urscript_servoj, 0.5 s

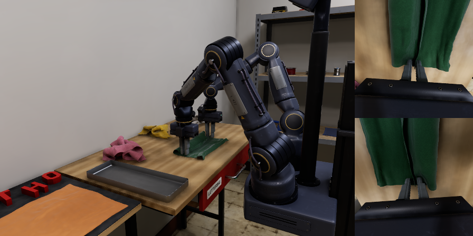R joints -12 25 5 104 -25 59 -60, 431 -140 820, -1 1 -100, 100 2 -1, 16. L joints -21 27 -3 104 -21 57 -57, 428 116 820, 0 0 -100, -100 -2 0, 9. Torso joints 358. Base. Camera -106 1013 1219, 52 -82 -24, -85 -53 -3
servoj([-0.2069, 0.4419, 0.0819, 1.8232, -0.4306, 1.0252, -1.0497]) # right
rq_move(219) # right
servoj([-0.3692, 0.4674, -0.0479, 1.8191, -0.3707, 1.0027, -1.0032]) # left
rq_move(233) # left
set_torso([0.358])
set_base([0.000, 0.000, 0.0000])

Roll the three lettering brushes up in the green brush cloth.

servoj([-0.2131, 0.4175, 0.0898, 1.8079, -0.4194, 1.0672, -1.0557]) # right
rq_move(209) # right
servoj([-0.3767, 0.4423, -0.0417, 1.8037, -0.3633, 1.0462, -1.0067]) # left
rq_move(208) # left
set_base([0.000, 0.000, 0.0002])
